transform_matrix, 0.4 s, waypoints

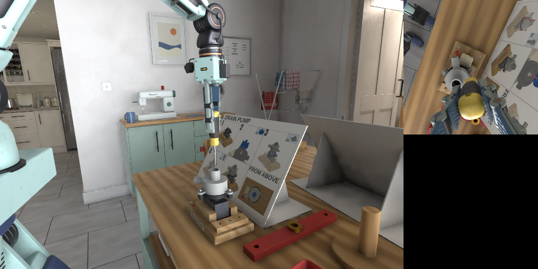R 540 117 273, 0 0 -100, 62 78 0, 30. Base. Camera 362 -501 374, 22 95 -20, 97 -23 -4
matrix: -0.782 0.623 0.001 0.540 0.623 0.782 0.002 0.117 0.001 0.002 -1.000 0.273; gripper: 0.030
base: 0.000 0.000 0.000

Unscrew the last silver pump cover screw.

matrix: 0.075 0.997 0.001 0.542 0.997 -0.075 0.002 0.117 0.002 0.000 -1.000 0.274; gripper: 0.021
